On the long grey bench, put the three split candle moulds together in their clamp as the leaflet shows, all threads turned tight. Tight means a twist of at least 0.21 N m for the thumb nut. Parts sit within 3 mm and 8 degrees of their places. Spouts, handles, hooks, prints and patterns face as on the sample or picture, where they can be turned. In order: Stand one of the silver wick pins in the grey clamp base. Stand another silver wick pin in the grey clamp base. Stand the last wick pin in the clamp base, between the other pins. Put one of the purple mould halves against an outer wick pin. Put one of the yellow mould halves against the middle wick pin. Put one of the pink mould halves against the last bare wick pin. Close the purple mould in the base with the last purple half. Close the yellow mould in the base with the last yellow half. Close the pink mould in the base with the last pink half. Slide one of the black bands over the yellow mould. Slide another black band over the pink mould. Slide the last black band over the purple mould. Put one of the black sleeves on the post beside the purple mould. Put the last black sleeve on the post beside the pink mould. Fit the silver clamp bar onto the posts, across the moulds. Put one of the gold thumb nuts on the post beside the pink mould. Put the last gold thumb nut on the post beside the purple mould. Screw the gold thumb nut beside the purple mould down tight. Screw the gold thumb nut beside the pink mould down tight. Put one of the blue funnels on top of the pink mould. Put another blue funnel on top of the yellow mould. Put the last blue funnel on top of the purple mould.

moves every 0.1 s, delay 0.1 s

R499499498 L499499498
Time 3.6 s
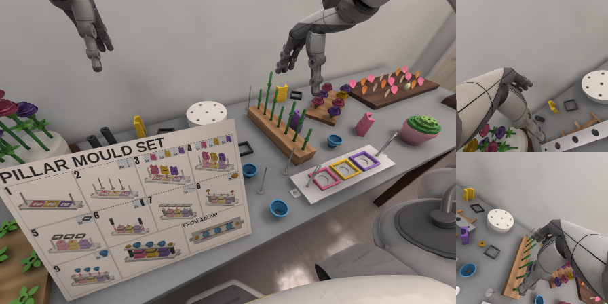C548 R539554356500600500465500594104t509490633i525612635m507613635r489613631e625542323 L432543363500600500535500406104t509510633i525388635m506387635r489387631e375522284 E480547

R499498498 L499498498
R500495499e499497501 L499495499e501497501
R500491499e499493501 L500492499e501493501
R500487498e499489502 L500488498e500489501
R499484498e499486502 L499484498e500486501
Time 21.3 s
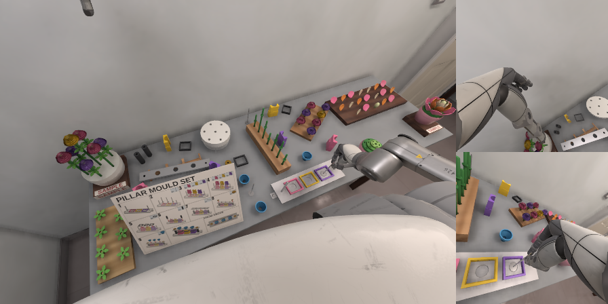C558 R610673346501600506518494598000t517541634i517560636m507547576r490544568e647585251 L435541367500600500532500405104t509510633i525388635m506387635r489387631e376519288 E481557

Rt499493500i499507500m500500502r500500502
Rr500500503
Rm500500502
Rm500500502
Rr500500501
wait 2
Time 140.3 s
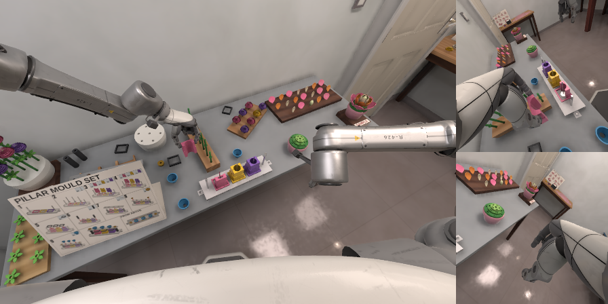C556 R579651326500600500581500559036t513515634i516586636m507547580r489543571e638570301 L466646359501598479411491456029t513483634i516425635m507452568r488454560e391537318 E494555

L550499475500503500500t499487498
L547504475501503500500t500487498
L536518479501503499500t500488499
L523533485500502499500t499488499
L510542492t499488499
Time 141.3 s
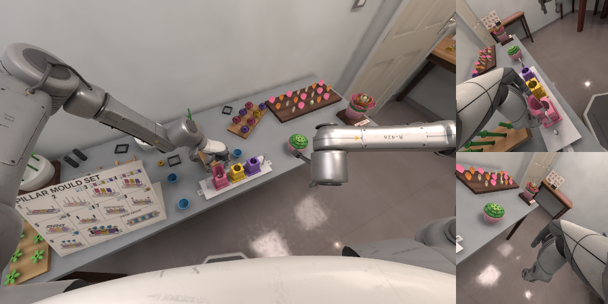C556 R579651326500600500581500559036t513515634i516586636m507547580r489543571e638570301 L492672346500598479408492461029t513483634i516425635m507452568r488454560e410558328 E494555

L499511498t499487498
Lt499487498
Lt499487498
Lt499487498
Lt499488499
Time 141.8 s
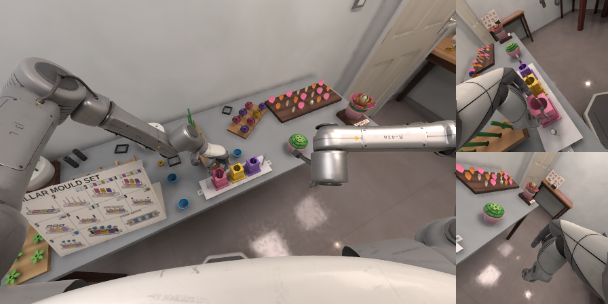C556 R579651326500600500581500559036t513515634i516586636m507547580r489543571e637570301 L492677346500598479408492461029t513483634i516425635m507452568r488454560e410564327 E494555

Lt499488499
L498499499t499488499
Lt499487498i502511498
L498499499t499487498
Lt499487498
Lt499488498
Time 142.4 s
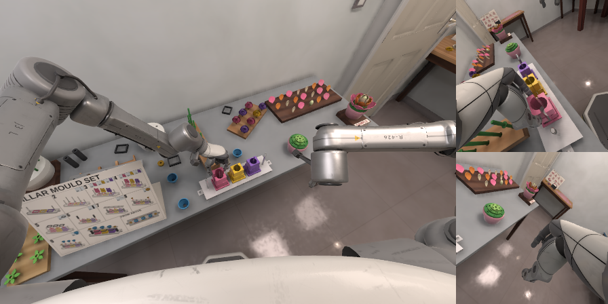C556 R579651326500600500581500559036t513515634i516586636m507547580r489543571e637570301 L491677347500598479408492461029t513483634i516424635m507452568r488454560e410564327 E494555

Lt499488498
L500500497t499488498
L502503495501499501500t499488498
L502505495502498501500t499488498
L501506497t499488498
L499507498t499488498
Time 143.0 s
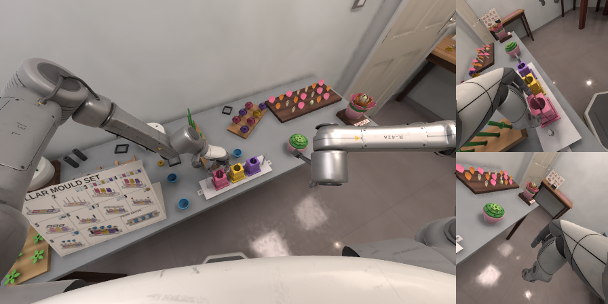C556 R579651326500600500581500559036t513515634i516586636m507547580r489543571e637570301 L492678345499598480409491460029t513483634i517424636m507452568r488454560e411565327 E494555

L499507499t499488498
L499505499t499488498
Lt499488498
Lt499488499
Lt499488499
Lt499488499
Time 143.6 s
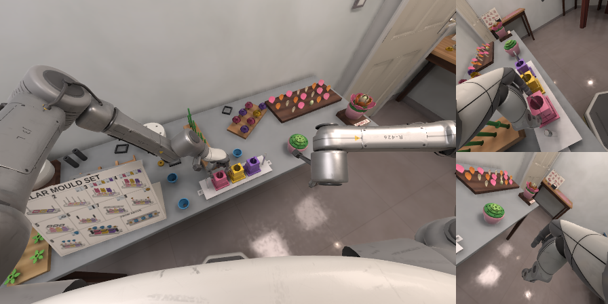C556 R579652326500600500581500559036t513515634i516586636m507547580r489543571e637570301 L492681345500598481409492459029t513483634i517424635m507452568r488454560e411568327 E494555

Lt499494499i500506499
Lt500500499i500499500
hold
Lt500501500
Li500499500
Lt500501500i500499500
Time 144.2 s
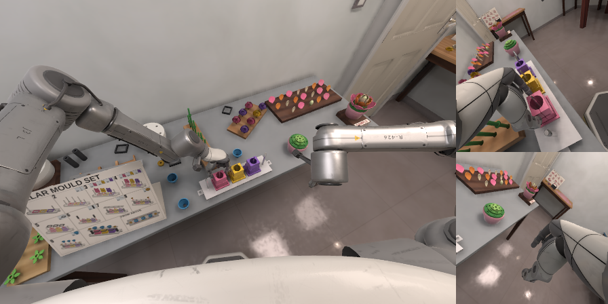C556 R579651326500600500581500559036t513515634i516586636m507547580r489543571e637570301 L492681345500598481409492459032t513485633i516423636m507452568r488454560e411568327 E494555

Lt499504500i500494500m500500501r500500501
Li500491500m500501506r500502505
Lt500502501i500493500m500502508r501501506
Lt500499501m500502508r501501506
Lt500497500m499500506r501501506
Lm499499505
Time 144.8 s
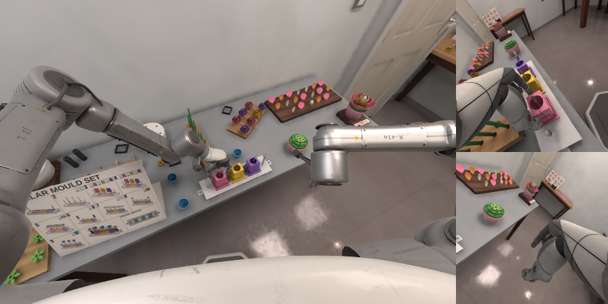C556 R579651326500600500581500559036t513515634i516586636m507547580r489543571e637570301 L492681345500598481409492459038t512488634i516414636m507454575r489455566e411568327 E494555

L499497499t501497500r500501503
L499492499m500500502
L499486499
L499480499r500500501
L496474500500499500500
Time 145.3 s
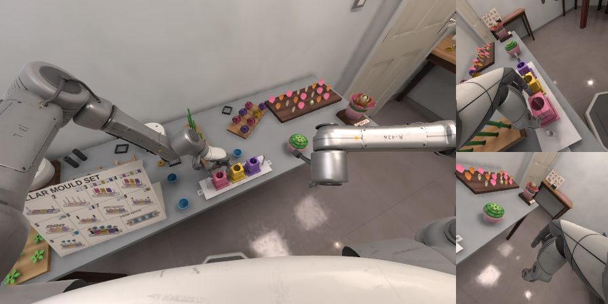C556 R579651326500600500581500559036t513515634i516586636m507547580r489543571e637570301 L492678345500598481409492459035t513485634i516414636m506453580r489457571e410565327 E494555

L491471501500498500500
L487473503500497500500
L487482503500496500500
L490491502
L494497501500499500500
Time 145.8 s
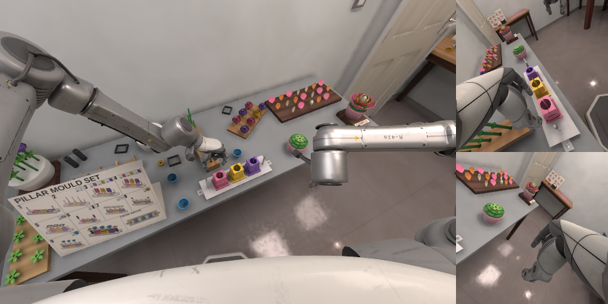C556 R579651326500600500581500559036t513515634i516586636m507547580r489543571e637570301 L488666347500598481411492455035t513484634i516414636m506453580r489457571e406553327 E494555

hold
L500499499
hold
hold
hold
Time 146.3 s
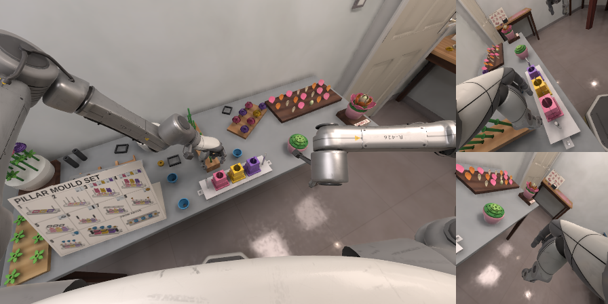C556 R579651326500600500581500559036t513515634i516586636m507547580r489543571e637570301 L487665347500598481411492455035t513484634i516414636m506453580r489457571e405552326 E494555

Lt499503500i501496500m500500504
Lt498511501i503487501m499498521
Lt497519500i505480500m499476544
Lt497521499i507482500m500442549
Lt498516498i506489499m501439532
Li504493499m501463512
